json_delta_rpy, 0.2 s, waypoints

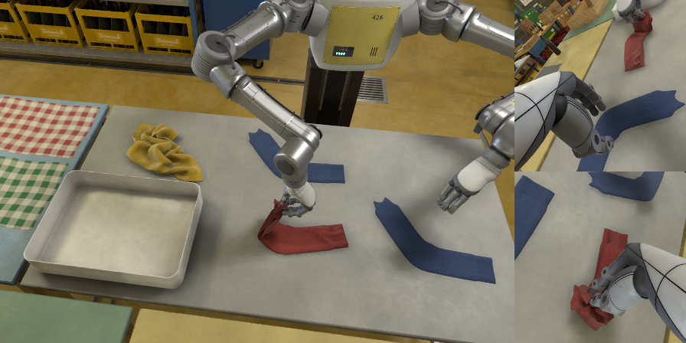R 646 -248 108, -12 -46 -88, 24 85 -48, 0, tips 17 40 135, 27 52 135, 4 51 136, -12 51 132. L 666 204 175, -1 -1 -100, -59 81 0, 44, tips 14 -21 134, 25 -81 135, 7 -81 135, -11 -81 131. Base. Camera 1276 -343 1065, -62 1 -79, 0 100 1

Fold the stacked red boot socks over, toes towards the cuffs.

{"right": {"position": {"x": -0.4, "y": -0.3, "z": -0.2}, "rotation": {"roll": -0.2, "pitch": 0.1, "yaw": 0.1}, "thumb": {"thumb_x": 4.4, "thumb_y": 37.9, "thumb_z": -18.2}, "index": {"index_x": -7.9, "index_y": -18.9, "index_z": -9.4}, "middle": {"middle_x": 1.2, "middle_y": -11.3, "middle_z": -6.3}, "ring": {"ring_x": 0.0, "ring_y": 0.6, "ring_z": 0.0}}, "left": {"position": {"x": -0.4, "y": -0.8, "z": 0.4}, "rotation": {"roll": 0.1, "pitch": 0.0, "yaw": 0.0}, "thumb": {"thumb_x": -0.3, "thumb_y": -0.1, "thumb_z": 0.0}, "index": {"index_x": 0.5, "index_y": 0.0, "index_z": -0.5}, "middle": {"middle_x": 0.0, "middle_y": -0.1, "middle_z": 0.0}}, "base": {"forward": -0.1, "left": 0.1, "turn_left": 0.0}}
